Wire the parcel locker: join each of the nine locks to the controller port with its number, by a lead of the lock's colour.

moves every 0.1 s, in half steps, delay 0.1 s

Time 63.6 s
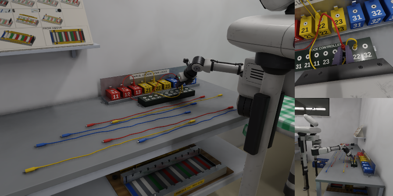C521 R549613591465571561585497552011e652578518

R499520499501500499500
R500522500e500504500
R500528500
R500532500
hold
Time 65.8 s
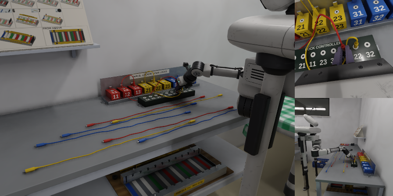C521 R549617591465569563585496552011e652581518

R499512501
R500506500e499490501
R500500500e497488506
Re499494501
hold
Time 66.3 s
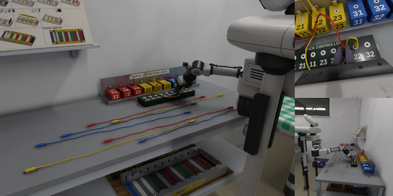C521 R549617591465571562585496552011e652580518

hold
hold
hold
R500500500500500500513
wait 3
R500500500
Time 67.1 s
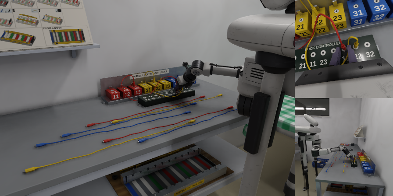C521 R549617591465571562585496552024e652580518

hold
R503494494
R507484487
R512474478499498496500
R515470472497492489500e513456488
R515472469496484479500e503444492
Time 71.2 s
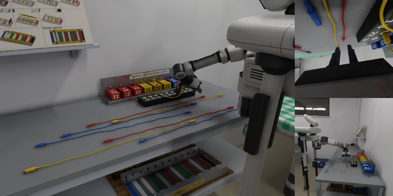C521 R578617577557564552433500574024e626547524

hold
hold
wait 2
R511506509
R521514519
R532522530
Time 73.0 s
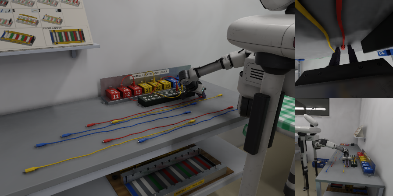C521 R587627586557564551433500575024e630553525

hold
hold
hold
hold
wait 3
R500484500501504504500
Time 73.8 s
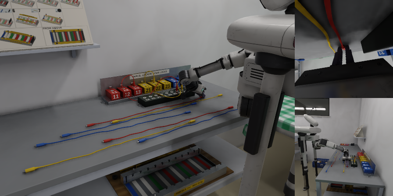C521 R587627586557564551433500574011e631553525

R500464500501508510500
R500438500502512517500
R497420500504516521500
R489408500504522527500e522482482
R477406499504524530500e516496490
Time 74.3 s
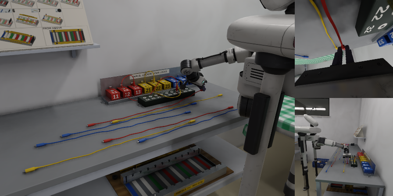C521 R586611586552571547443489581011e635548521

R466412499505526531500
R455422499505526531500
R442434497505524531500
R434446497505524531500
R425460497505526531500
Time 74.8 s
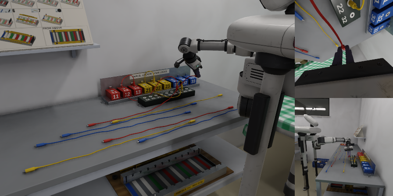C521 R574592585540583539468473591011e632547522

R419470497505526531500e457500516
R415480495506524533500e457502516
R415482495506524533500e459504515
R412488495505524534500e459512517
R411492496503524533500e456512517
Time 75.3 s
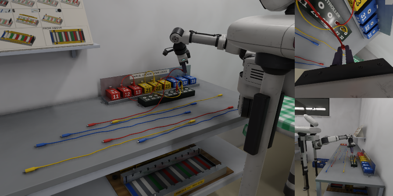C521 R553586584523590536497464593011e621548526

R408494496505524531500e454512516
R407494495505524531500e454512513
R407496495506524533500e456514512
R408498496506526533500e457514510
R408498496506526533500e454512510
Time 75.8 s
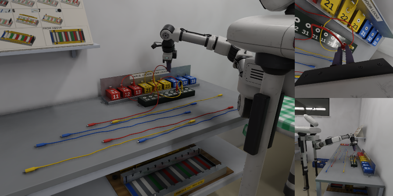C521 R530585583506593537528463589011e609552530

R407496495505524531500e455510507
R408496496505524531500
R407496498505524534500
R407496498505524534500
R408496496506524533500
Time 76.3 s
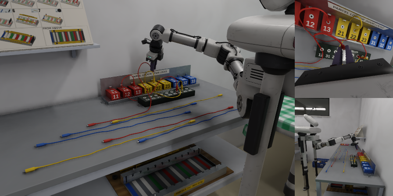C521 R507584582488590541555472578011e597555531

R408496496506524533500e453508500
R408494496506524533500e449506499
R408494499505524531500e449508496
R410498498505524531500e446512496
R409508501506524533500e446516496
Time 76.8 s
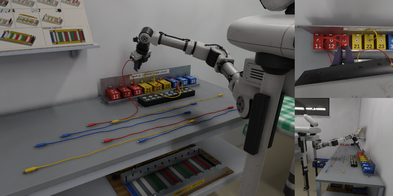C521 R483583581473583549576487563011e584558531

R414522502506524530500
R435548507505518523500
R456574509502510514500
R480584511e496542507
R490576507
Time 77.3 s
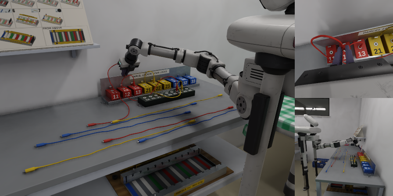C521 R468596583467577555585500552011e575567531

R498558504
R499542501500500500500
R501524501
hold
hold
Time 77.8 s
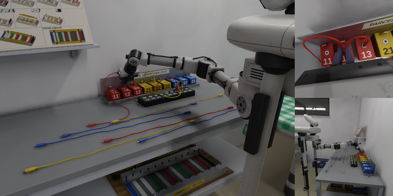C521 R468606583466576555585500552011e576571532

R500498500
hold
hold
hold
hold
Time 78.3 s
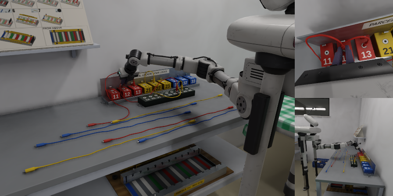C521 R468606583466576555585500552011e576571532

R499508501
R497516500500500503500
R497522500
R500520500
R500520500
R500520500
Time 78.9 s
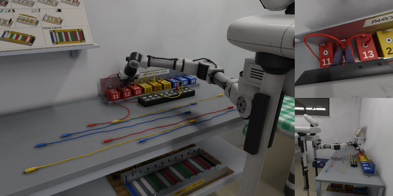C521 R468609583465576555585501552011e576574532

R500526500e503504500
R500530500
R500530500
hold
R499522501
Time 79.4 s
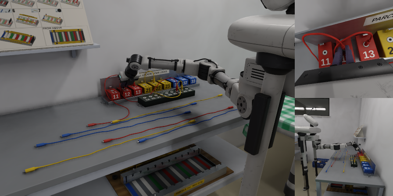C521 R468610583464574557585501552011e577574532

R499516501
R499510501
R500506500
hold
R500504500
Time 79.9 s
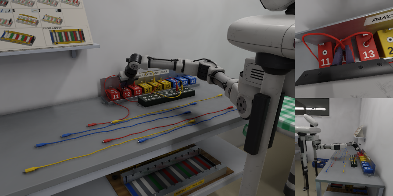C521 R468610583465575556585501552011e577574532

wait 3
R500502500499500499510
R500500500499500499507
hold
R500498500
R498488504
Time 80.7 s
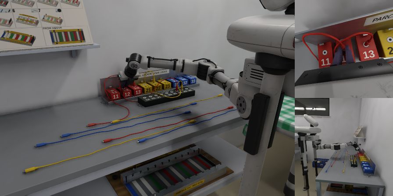C521 R468610583466576555585501552013e576574532

R496476507
R494472511
R493474510
R496484507
hold
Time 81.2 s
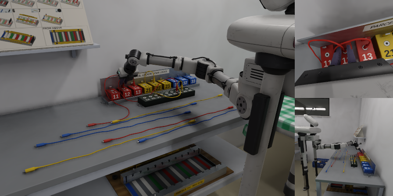C521 R467605585466576555585501552018e574571531

hold
R500500500500500500482
hold
hold
hold
hold
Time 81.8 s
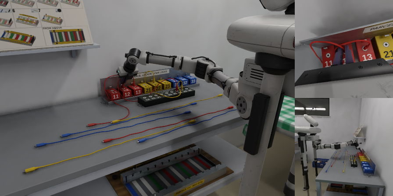C521 R466604585466576555585501552006e574571531

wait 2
R500508500
R500514500
R501520501
R501526501
R501534501
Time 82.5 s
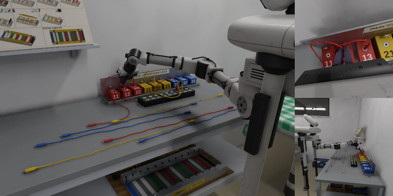C521 R467604585465575556585501552006e574572531

R500538503e500508500
R500540503
R500530503
R500524503
R499516501
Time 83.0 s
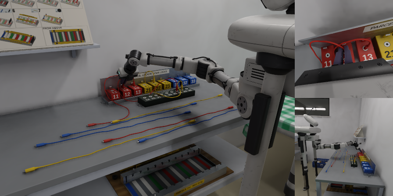C521 R467605585464575556585501552006e575572531

R499508501
R499500501
hold
hold
hold
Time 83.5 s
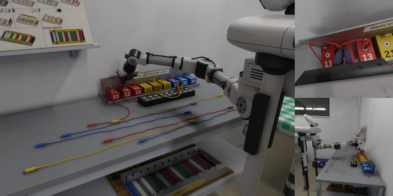C521 R467605585466577555585501552006e574572531

hold
hold
R501498501501500501518
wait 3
R500500500
hold
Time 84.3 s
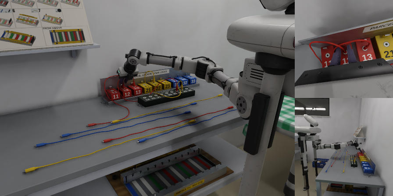C521 R467605585465576555585501552024e574571531

R500494494
R506482486
R515464478496504501500
R519450471487512501500
R518442466479518504500e494464494
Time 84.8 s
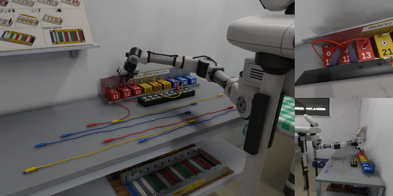C521 R469600582466577554586502551024e576568531

R512442464474524505500e488462490
R507450458472526505500
R498466449470528506500
R490482440470528506500
R485494435470528506500
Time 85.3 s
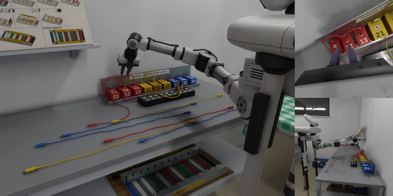C521 R471588571473587542594516529024e571562529

R480500430470528506500
R478504427470528506500e472498488
R478506427470526506500
R476506426470526506500
R476506426470528506500
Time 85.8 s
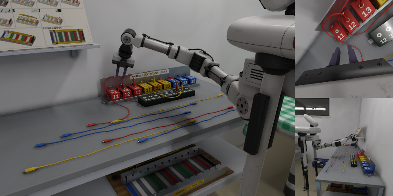C521 R466589554475594524597525501024e564563526

R473506426470528506500
R473506426470526506500
R475508427470526506500
R475512427469528508500e486516497
R476512429469528508500
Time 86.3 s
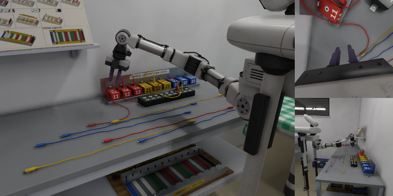C521 R459590535474596506592527471024e559567524

R476516432470526506500
R476518432470526506500
R475522433470528506500
R477528436470528506500
R479534437470526506500
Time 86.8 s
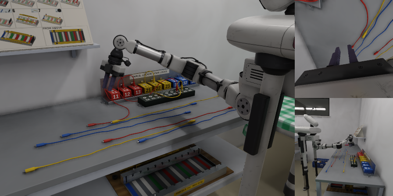C521 R453595518467594488580520443024e557575524

R480540442469526508500e507550507
R482548443469528508500e513550507
R483554447470528506500e513560505
R484560452473524506500e514562503
R485562459476522506500e514564500
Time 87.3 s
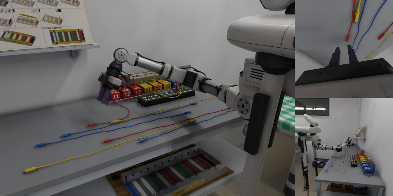C521 R449606503457586473563507423024e559589525

R491556470482516504500
R496546484
R499532496
hold
hold
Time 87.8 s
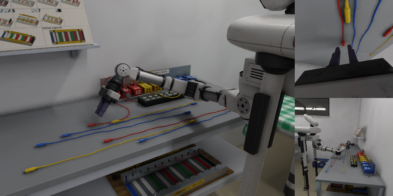C521 R447618498453582468556500417024e561598525

hold
hold
hold
R500490503500496500500
R499482501500492500500
R497484503500488500500
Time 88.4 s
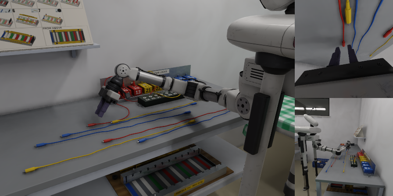C521 R447616498453582467558500418024e560597525

R497494503500488500500
R498508504500492500500
R499518501
R500516500
hold
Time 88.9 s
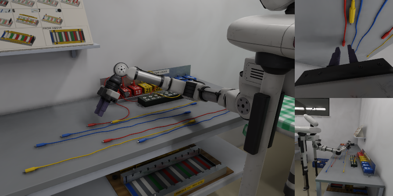C521 R446618499456582464562500422024e559598524

hold
R500502500
hold
hold
hold
R500488500500496500503
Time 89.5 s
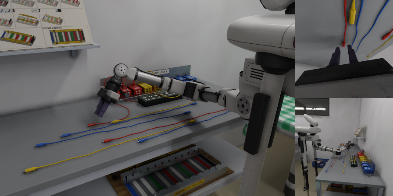C521 R446618499455582464562500422024e559598524

R499480501500492500500
R497482503500488500500
R496494501500488500500
R497510500500490500500
R499520501e503504500
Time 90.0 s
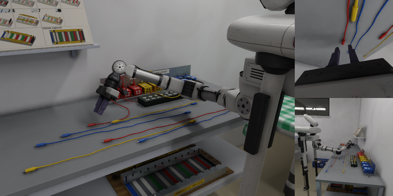C521 R446616499459582461569500427027e556596523

hold
R500506500
R500500500
hold
hold
R493506493
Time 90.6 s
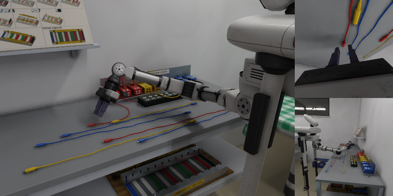C521 R446618499459582460569500428027e557596523

R485512484
R475522474
R471526472501502501500
R475526477
R483524485
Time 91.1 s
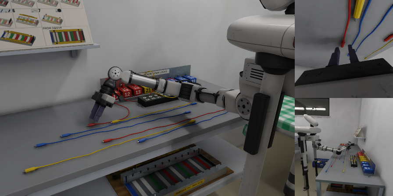C521 R440623494458582461569500427027e552598520

R490524490
R493522493
R497514497
hold
hold
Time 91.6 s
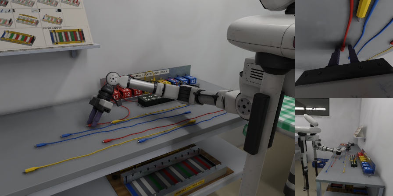C521 R439627492458582461569501427027e551601519

R500498500500500500473
hold
hold
hold
hold
hold
